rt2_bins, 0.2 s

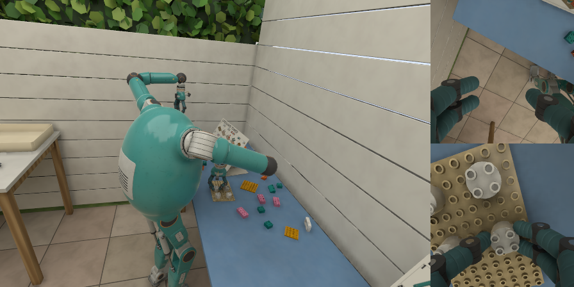R 281 -67 28, 0 2 -100, -72 69 1, 23, tips 0 -19 145, 12 20 146, -12 21 146. L 338 468 333, 0 0 -100, 0 -100 0, 50, tips 0 34 146, 12 -33 147, -12 -33 147. Base. Camera -466 -864 827, 60 68 -42, 78 -62 9

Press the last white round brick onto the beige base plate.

0 128 128 128 128 128 128 202 128 118 131 128 136 130 128 136 130 128 128 128 128 128 128 153 128 128 128 128 128 128 128 128 128 128 128 128
